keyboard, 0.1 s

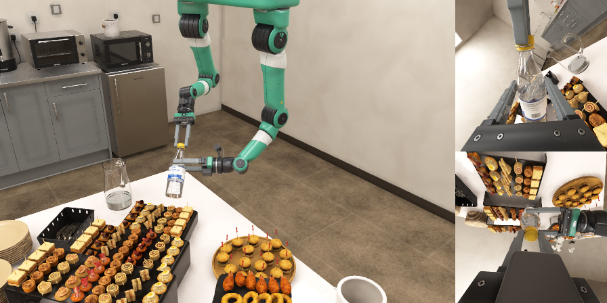R -181 657 1377, -6 61 -79, 99 -9 -15, 30. L -189 715 1309, -100 3 5, 5 79 61, 59. Base. Camera 994, 0 45 89, 100 -1 0

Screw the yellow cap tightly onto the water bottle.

R> z16 L> x4
